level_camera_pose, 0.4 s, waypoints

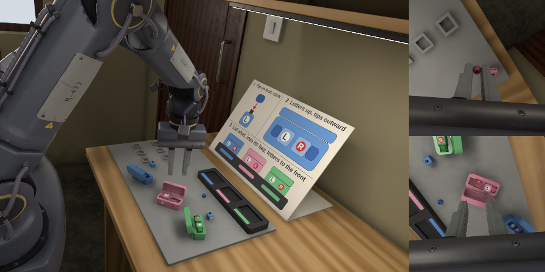R -12 415 658, 0 100 -1, -99 0 -15, 25. L -47 471 1017, 0 100 0, 18 0 98, 11. Base. Camera 531, 6 43 90, 99 -13 0
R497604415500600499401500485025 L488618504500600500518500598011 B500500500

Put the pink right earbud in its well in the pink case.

R492604421500600500401500485025 L496618510500600501523499597009 B500500499
